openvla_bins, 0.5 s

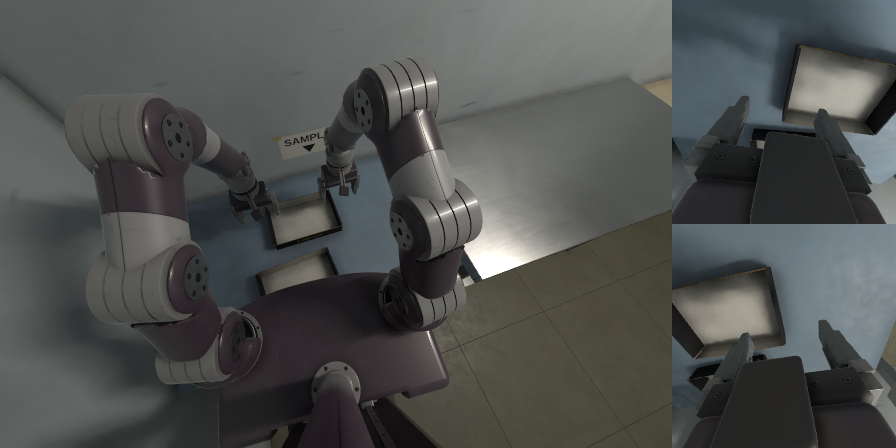R 9 -99 776, 0 47 88, 95 -28 15, 94. L -232 -29 741, 0 46 89, 95 -27 14, 94. Base. Camera 771, 0 -46 -89

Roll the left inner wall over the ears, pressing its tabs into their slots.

done
